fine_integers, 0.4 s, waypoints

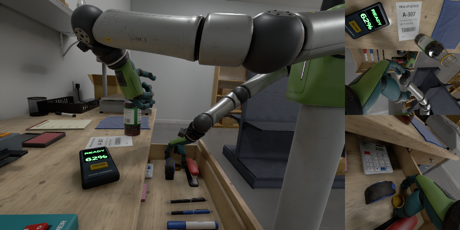R 541 161 29, 1 6 -100, 93 -37 -2, 66, tips 15 6 125, 24 87 125, 6 87 125, -10 40 66, -22 39 60. L 586 322 347, -32 -94 -13, -3 -12 99, 58, tips 15 -11 124, 24 -83 126, 6 -83 126, -10 -40 66, -22 -39 60. Camera 352 763 376, 33 -92 -21, -94 -35 6
54105,16067,2898,-25594,-17427,-601,6578,1503,623,12465,2357,8727,12533,598,8675,12513,-1010,4042,6579,-2166,3902,5965,58639,32155,34709,16842,-2692,-2484,5772,1499,-1050,12438,2397,-8300,12560,631,-8343,12556,-1025,-4019,6577,-2158,-3872,5953

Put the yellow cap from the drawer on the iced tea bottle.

54091,16078,1065,-25597,-17426,-608,6620,1516,594,12464,2436,8748,12531,597,8695,12515,-1021,4035,6498,-2103,3895,5884,58639,32156,34710,16842,-2691,-2484,5783,1503,-1044,12438,2394,-8318,12560,628,-8360,12558,-1032,-4019,6584,-2097,-3887,5888
